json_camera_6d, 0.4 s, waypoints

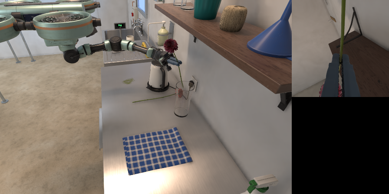R 167 -173 863, 40 38 -83, 76 -64 7, 4. Camera 784, -1 -79 -61
{"arm": {"position": [0.167, -0.173, 0.863], "rotation": [0.509, 0.666, 0.546, 0.763, -0.642, 0.072], "gripper": 0.004}}

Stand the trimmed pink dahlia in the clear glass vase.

{"arm": {"position": [0.221, -0.106, 0.914], "rotation": [0.306, 0.700, 0.645, 0.760, -0.588, 0.278], "gripper": 0.005}}
